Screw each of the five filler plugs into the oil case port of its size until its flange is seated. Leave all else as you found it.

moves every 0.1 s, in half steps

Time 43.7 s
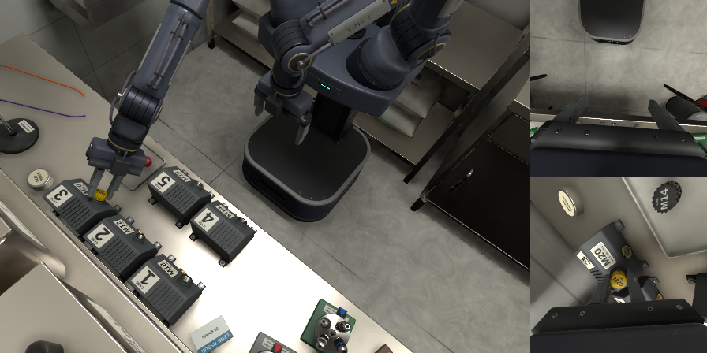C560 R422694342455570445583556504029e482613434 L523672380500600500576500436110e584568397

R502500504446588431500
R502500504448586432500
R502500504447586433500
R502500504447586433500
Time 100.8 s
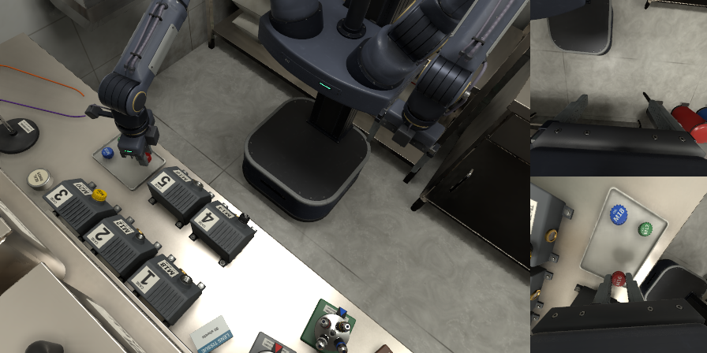C560 R443699373499600499508501600024e474614440 L588672365500600500576500436110e624561411

R537428492487424518500
R548434489484408528500
R555450486483402532500
R557464487486404538500
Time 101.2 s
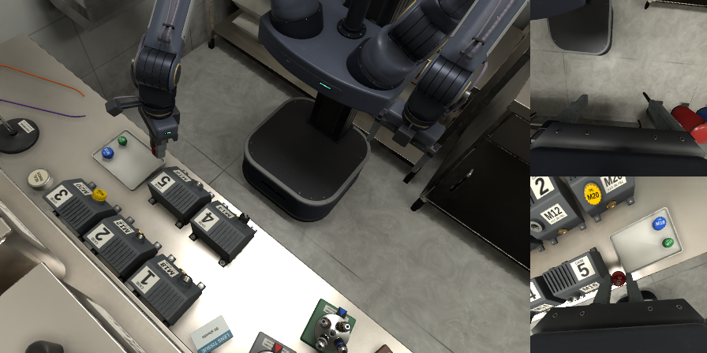C560 R453687370484597482442506582024e477596448 L588672365500600500576500436110e624561411

R557472487491406543500
R559476486495406551500
R560480485498410555500e562452497
R563486484502416559500e580458482
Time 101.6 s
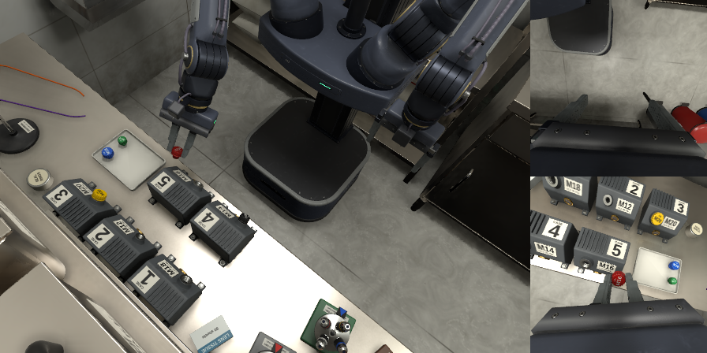C560 R466682367467586462407476526024e487584451 L588672365500600500576500436110e624561411

R567490484506418564500
R570496481510428562500
R568502480510438557500
R549510480509458540500
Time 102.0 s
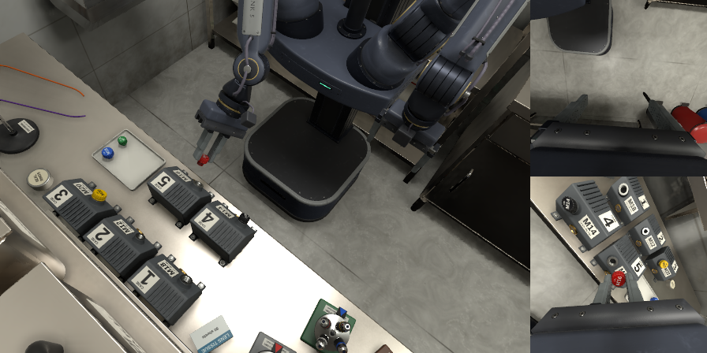C560 R481683362455572447425438478024e507580444 L588672365500600500576500436110e624561411

R529516482507476523500
R512512488504490509500
R504502498501496503500
hold
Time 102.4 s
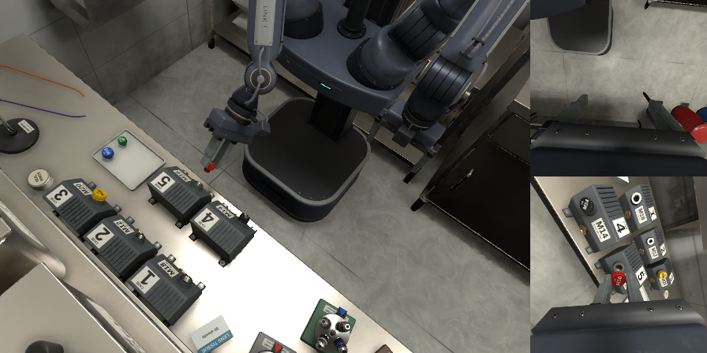C560 R483685360455571446431434471024e511582441 L588672365500600500576500436110e624561411

R499498502
R498500499
R491512492
R483522485
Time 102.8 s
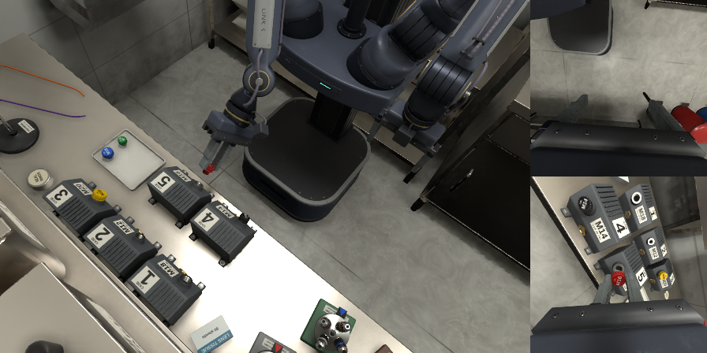C560 R482687359455571446431434471024e511583440 L588672365500600500576500436110e624561411

R480526483
R483522485
R488514488
R492510493
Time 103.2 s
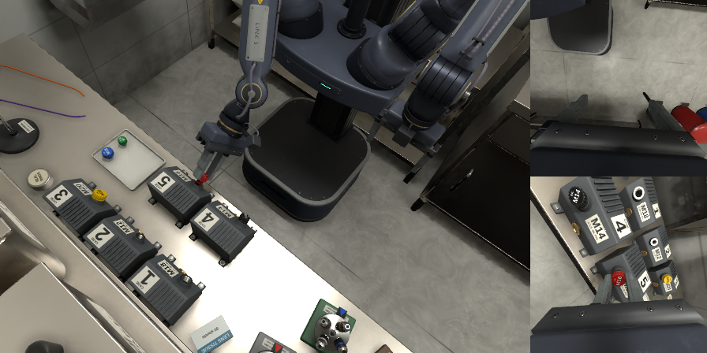C560 R479691355455571446431434471024e509588436 L588672365500600500576500436110e624561411

R493506496
R495508497496506495500
R497502498478534475500
R497502498459564452500
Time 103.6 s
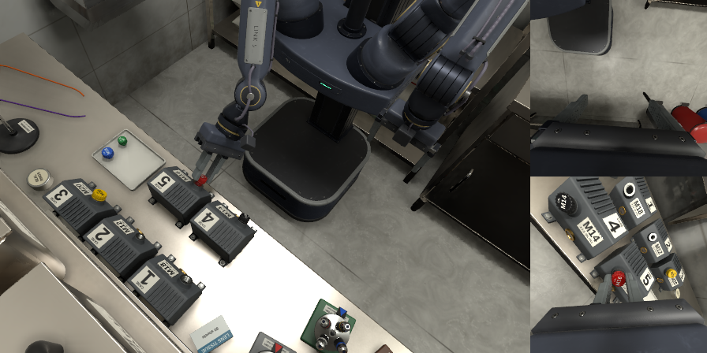C560 R478692355454571446420441490024e508589435 L588672365500600500576500436110e624561411

R497502498448580439500
R497502498447582436500
R497502498447582436500
R497502498448582439500e462514505
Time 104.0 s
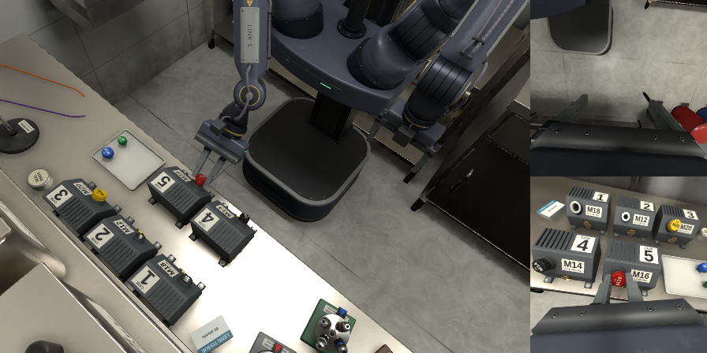C560 R478692355455571446417489555024e502590436 L588672365500600500576500436110e624561411

R497502498446582438500
R497502498446584435500
R497502498446584435500
R497502498446582438500
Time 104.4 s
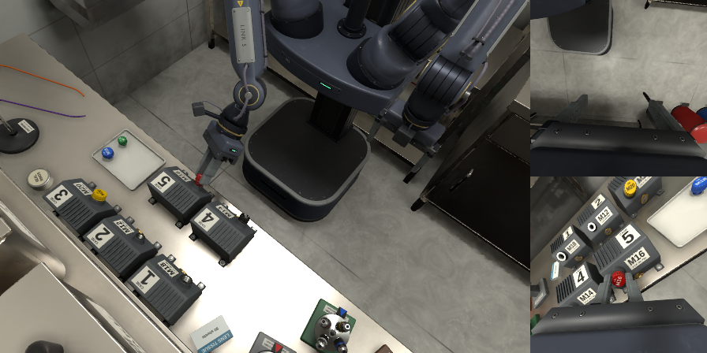C560 R478692355454571446471546584024e494593438 L588672365500600500576500436110e624561411

R497502498447582436500
R497502498447582436500
R497502498446582438500
R497502498447582436500
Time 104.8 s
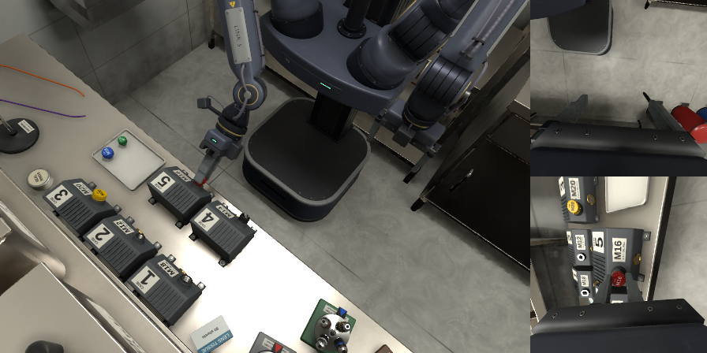C560 R478692354454571446544571555024e488596439 L588672365500600500576500436110e624561411

R497502498447582436500
R497502498447584436500
R497502498446584435500e465528507
R498502499446582438500
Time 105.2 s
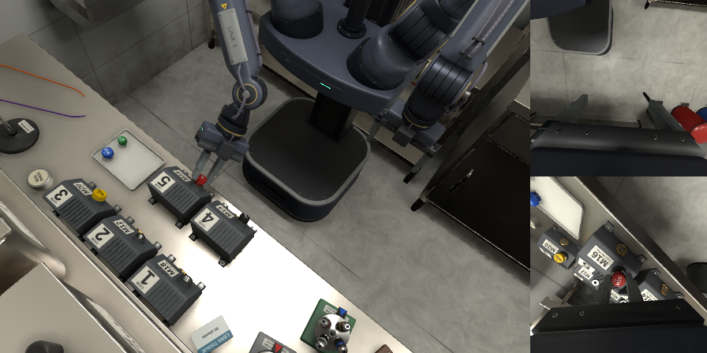C560 R478692354454571446587547488024e482600441 L588672365500600500576500436110e624561411

R497502501447582436500
R497500501447582436500
R499500502447582436500
R499498502447582436500e467538508
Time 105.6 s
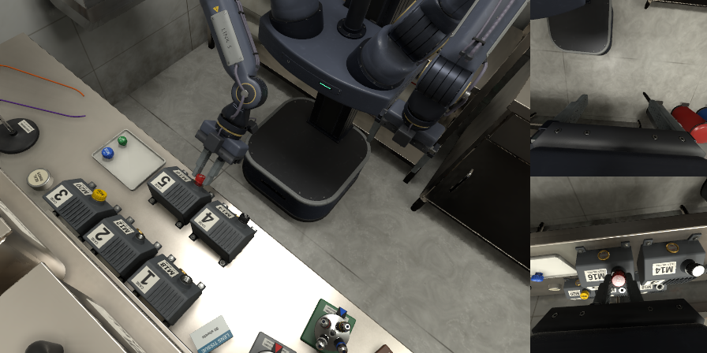C560 R478692354455571446571491430024e476605443 L588672365500600500576500436110e624561411

R501498503447582436500
R501498503446584435500
R501496503446582438500
R502496504450576443500
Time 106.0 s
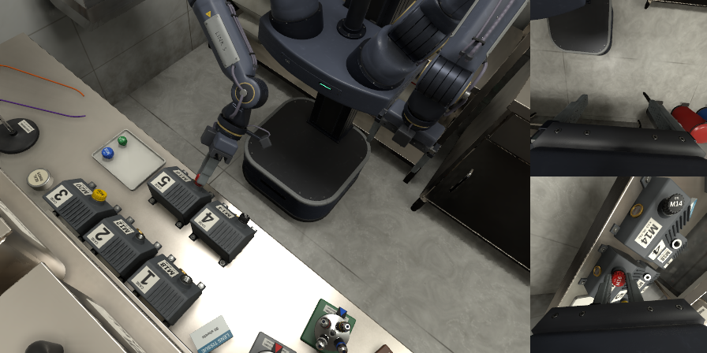C560 R478692354454571446505441419024e469613445 L588672365500600500576500436110e624561412

R502496504470546464500
R502496504488518486500
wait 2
R502496504500500500510
hold
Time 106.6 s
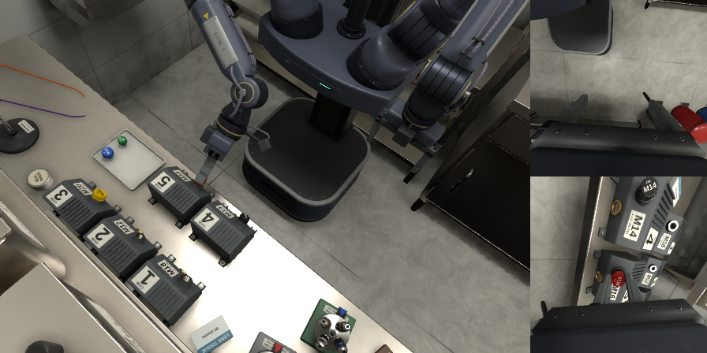C560 R478692354455571446486434426024e467616446 L588672365500600500576500436110e624561412

hold
hold
R501498503506492506500
R500500500523464528500
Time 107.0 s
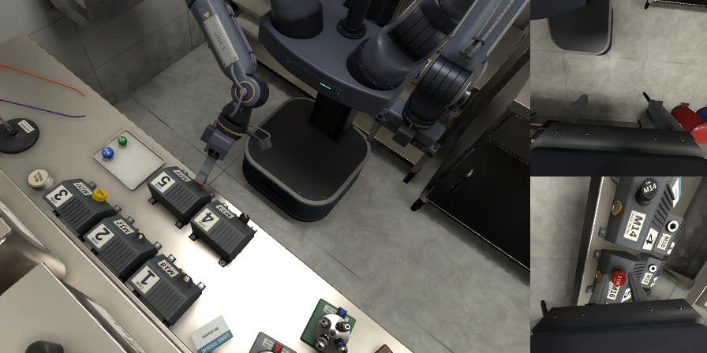C560 R478692355455571446488435425034e468615446 L588672365500600500576500436110e624561411

R500500500544432552500
R499498502553416564500
R499498502555414568500e526468492
R499500502555414568500
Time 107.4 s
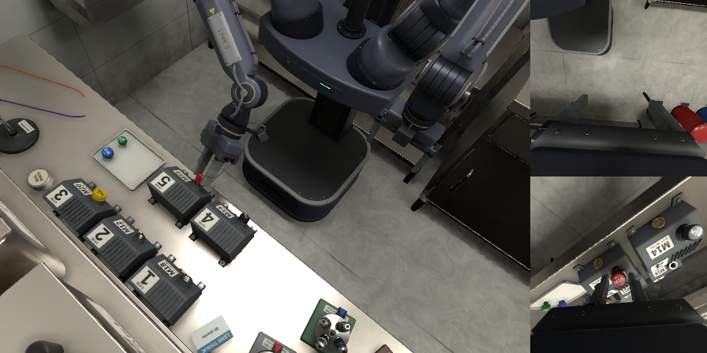C560 R478692354454570446554473420034e473608444 L588672365500600500576500436110e624561411

R500502500556414566500
R499498502556414566500
R499498502554416565500
R499498502556414566500
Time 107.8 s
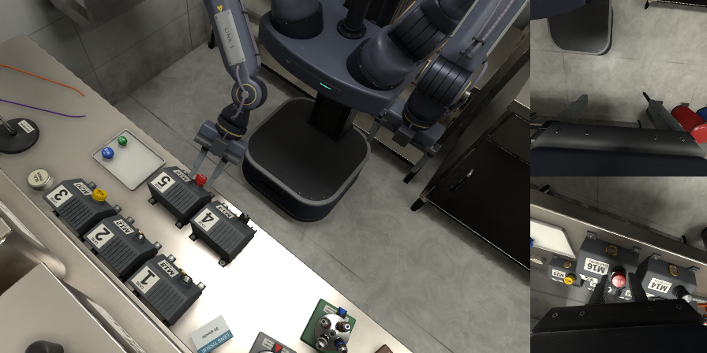C560 R478692354454571446589535470034e480602442 L588672365500600500576500436110e624562412

R499498502556414566500
R501498503554414565500
R501498503556414566500e526484492
R501498503554416565500
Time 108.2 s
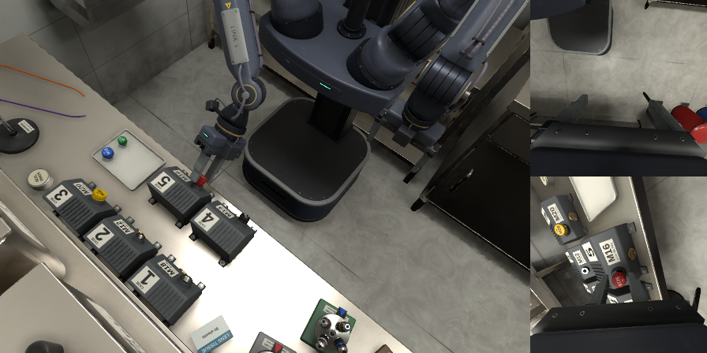C560 R478692354455571446557570543034e486597440 L588672365500600500576500436110e624561411

R501498503555414568500
R501498503553414567500
R501498503554414565500
R499498502556414566500
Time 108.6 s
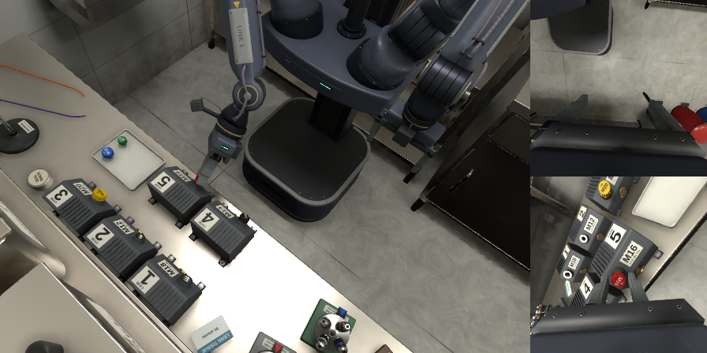C560 R478692354455571446482552583034e493594438 L588672365500600500576500436110e624561411

R500498500556414566500
R501498503555414568500
R501498503555414568500
R501498503556414566500
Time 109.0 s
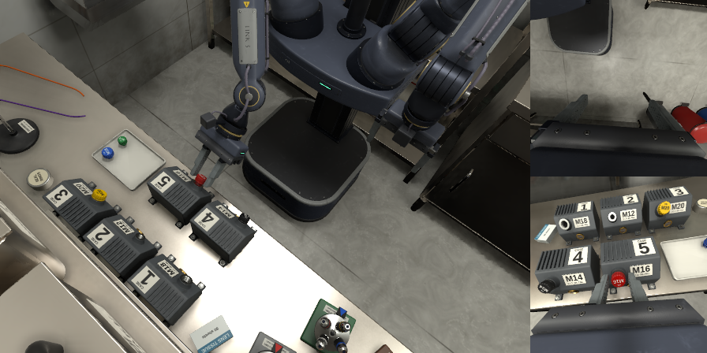C560 R478692354454570446421495561034e500591436 L588672365500600500576500436110e624561411

R499498502552418561466
R499498502531450537500e508498498
R501498503512482514500
hold
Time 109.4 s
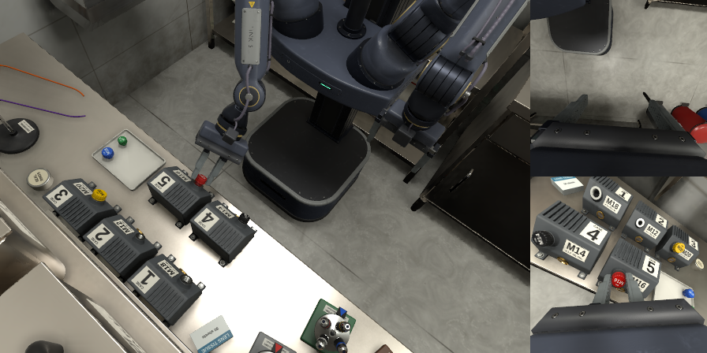C560 R478692354454571446411459521025e504590436 L588672365500600500576500436110e624561411

hold
hold
R498498503496506495500
R498498503477536472500
